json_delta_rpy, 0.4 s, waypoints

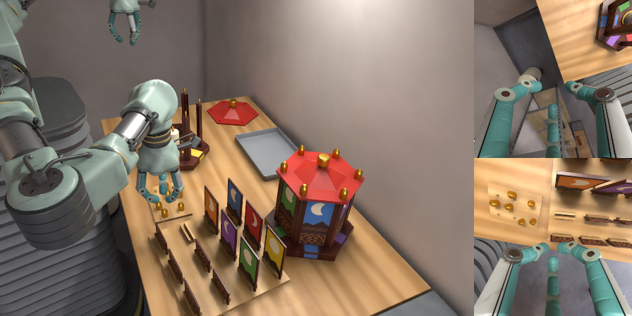R 278 -408 140, 0 0 -100, -48 -88 0, 17, tips 0 -16 147, 15 8 147, -14 9 146. L 450 220 283, 0 0 -100, 0 -100 0, 43, tips 0 30 147, 25 -15 147, -25 -15 147. Base. Camera 60 -1008 713, 46 66 -60, 83 -55 4

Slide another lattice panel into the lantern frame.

{"right": {"position": {"x": -22.7, "y": -29.0, "z": -38.1}, "rotation": {"roll": 0.0, "pitch": 0.1, "yaw": -5.4}, "thumb": {"thumb_x": 0.0, "thumb_y": 0.3, "thumb_z": -0.1}, "index": {"index_x": -0.3, "index_y": 0.0, "index_z": -0.5}, "middle": {"middle_x": 0.3, "middle_y": -0.1, "middle_z": -0.1}}, "left": {"position": {"x": 0.5, "y": 0.1, "z": -0.3}, "index": {"index_x": 0.2, "index_y": -0.3, "index_z": 0.1}, "middle": {"middle_x": -0.3, "middle_y": -0.2, "middle_z": 0.1}}}
